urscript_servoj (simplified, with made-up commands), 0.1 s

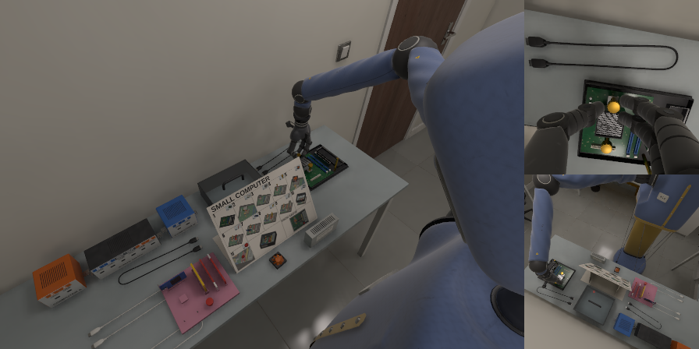R joints 93 50 -129 73 -55 12 -155, 818 -595 80, 0 0 -100, 2 -100 0, 23, tips 0 -23 176, 15 22 179, -15 22 178. Torso joints 853. Base. Camera 135 196 1065, 52 -42 -74, -65 -76 -3
servoj([1.6253, 0.8725, -2.2576, 1.2737, -0.9540, 0.2025, -2.7024])
rq_move(216)
set_thumb([0.000, -0.023, 0.176])
set_index([0.015, 0.022, 0.179])
set_middle([-0.015, 0.022, 0.178])
set_torso([0.853])
set_base([0.000, 0.000, 0.0000])

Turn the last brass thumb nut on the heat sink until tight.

servoj([1.6339, 0.8629, -2.2828, 1.2753, -0.9407, 0.2052, -2.8121])
set_thumb([0.000, -0.024, 0.176])
set_index([0.015, 0.023, 0.179])
set_base([0.000, 0.000, 0.0003])
